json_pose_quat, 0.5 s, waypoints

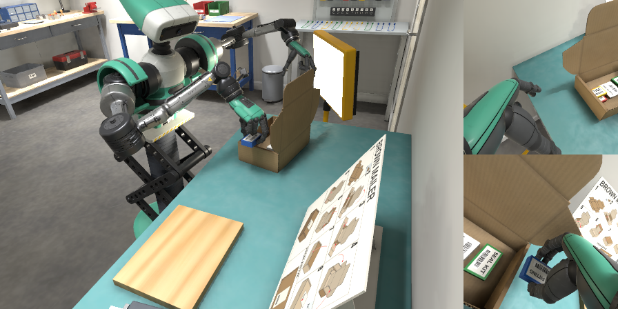R 531 -121 126, 2 0 -100, 100 -5 2, 35, tips 15 17 124, 24 67 125, 6 67 125, -10 42 56, -22 41 51. L 485 311 186, -2 -42 -91, -100 7 -1, 96, tips 15 12 123, 24 -106 124, 6 -106 125, -10 -40 66, -21 -39 60. Base. Camera 971 -897 616, -48 70 -53, 84 54 -5
{"right": {"position": [0.531, -0.121, 0.126], "rotation": [0.005, 0.725, 0.689, 0.007], "gripper": 0.035, "thumb": [0.015, 0.017, 0.124], "index": [0.024, 0.067, 0.125], "middle": [0.006, 0.067, 0.125], "ring": [-0.010, 0.042, 0.056], "little": [-0.022, 0.041, 0.051]}, "left": {"position": [0.485, 0.311, 0.186], "rotation": [0.157, 0.666, -0.713, 0.151], "gripper": 0.096, "thumb": [0.015, 0.012, 0.123], "index": [0.024, -0.106, 0.124], "middle": [0.006, -0.106, 0.125], "ring": [-0.010, -0.040, 0.066], "little": [-0.021, -0.039, 0.060]}, "base": [0.000, 0.000, 0.000]}

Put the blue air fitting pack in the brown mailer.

{"right": {"position": [0.538, -0.028, 0.067], "rotation": [0.005, 0.727, 0.687, 0.009], "gripper": 0.020, "thumb": [0.017, 0.036, 0.121], "index": [0.023, 0.059, 0.123], "middle": [0.006, 0.059, 0.122], "ring": [-0.010, 0.042, 0.057], "little": [-0.021, 0.041, 0.052]}, "left": {"position": [0.486, 0.311, 0.186], "thumb": [0.016, 0.013, 0.123], "index": [0.023, -0.106, 0.124]}}
